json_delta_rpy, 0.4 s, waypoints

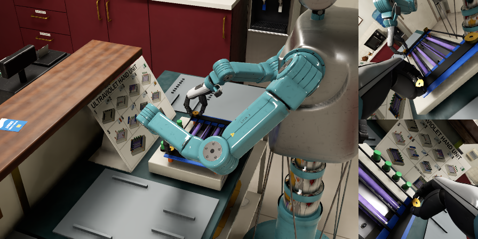R 459 -46 114, -1 0 -100, 100 8 -1, 19, tips 15 31 124, 24 65 125, 7 65 125. L 459 207 114, 0 1 -100, 3 100 1, 18, tips 16 -32 124, 24 -63 125, 6 -66 124. Base. Camera -67 1319 1070, 33 -76 -56, -92 -39 -2

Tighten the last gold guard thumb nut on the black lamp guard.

{"right": {"position": {"x": 0.1, "y": 0.9, "z": 1.5}, "rotation": {"roll": -0.1, "pitch": -0.4, "yaw": -6.5}, "grip": 0.22, "thumb": {"thumb_x": -0.6, "thumb_y": -1.7, "thumb_z": 0.3}, "index": {"index_x": 0.0, "index_y": 0.9, "index_z": 0.0}, "middle": {"middle_x": 0.0, "middle_y": 1.0, "middle_z": 0.0}}, "left": {"position": {"x": 0.9, "y": -1.3, "z": 2.1}, "rotation": {"roll": -0.2, "pitch": 0.0, "yaw": -6.0}, "grip": 0.21, "thumb": {"thumb_x": 0.4, "thumb_y": 1.6, "thumb_z": 0.1}, "index": {"index_x": -0.1, "index_y": -1.1, "index_z": 0.0}, "middle": {"middle_x": 0.0, "middle_y": -2.0, "middle_z": 0.0}}}
